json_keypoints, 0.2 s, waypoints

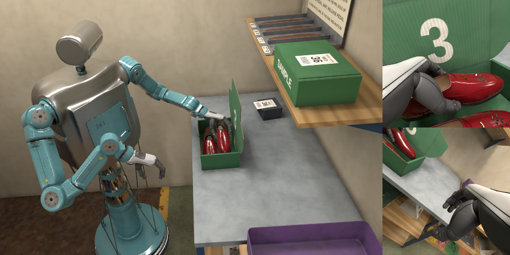R 420 -61 1044, 9 6 -99, 81 58 11, 51, tips 15 13 124, 21 80 125, 4 80 125. L 449 413 943, 49 -23 -84, -69 -69 -21, 51, tips 15 -12 124, 21 -79 125, 4 -79 125. Base. Camera 1114 -610 1901, -52 61 -60, 80 60 -8
{"right": {"points": [409.2, -68.3, 1163.0, 391.5, -82.1, 1039.8, 449.3, -40.9, 1047.5], "thumb": [15.3, 13.5, 124.3], "index": [21.0, 79.7, 125.3], "middle": [4.1, 80.2, 125.2]}, "left": {"points": [390.4, 441.0, 1043.3, 424.8, 388.3, 935.0, 474.2, 437.7, 950.3], "thumb": [15.2, -12.4, 124.4], "index": [20.8, -78.7, 125.2], "middle": [4.5, -79.0, 124.8]}, "base": [0.0, 0.0, 0.000]}

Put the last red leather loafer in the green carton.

{"right": {"points": [409.2, -68.6, 1162.2, 391.7, -82.3, 1039.0, 449.2, -41.3, 1046.8], "thumb": [15.5, 13.8, 124.3], "index": [20.9, 79.2, 124.5], "middle": [4.1, 80.4, 125.3]}, "left": {"points": [390.3, 441.3, 1013.6, 430.6, 393.6, 907.2, 469.8, 433.4, 919.6], "thumb": [18.0, -45.6, 116.5], "index": [20.4, -58.0, 120.7], "middle": [4.0, -68.2, 122.3]}, "base": [0.0, 0.7, 0.000]}
